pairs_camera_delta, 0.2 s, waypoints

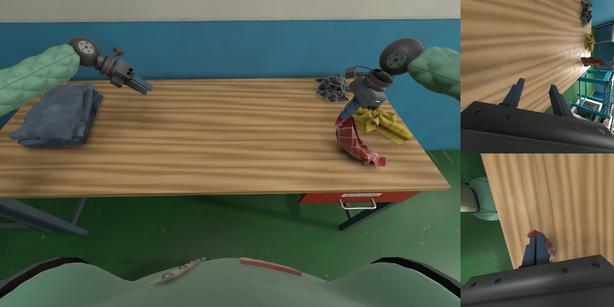R 398 -135 675, -23 57 79, -3 -82 58, 2. L -327 -250 759, 69 38 62, 68 -2 -74, 51. Base. Head 0 54. Camera 1496, 0 -58 -82

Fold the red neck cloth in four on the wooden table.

R: position x=-33 y=-34 z=-30 rotation rx=-0.1 ry=-2.1 rz=+1.5 grip=-2 | L: position x=+11 y=+6 z=-3 rotation rx=+4.9 ry=+5.3 rz=+2.4 | base forward=+0 left=+0 turn_left=+0.0 | head pan=+0.1 tilt=+0.0
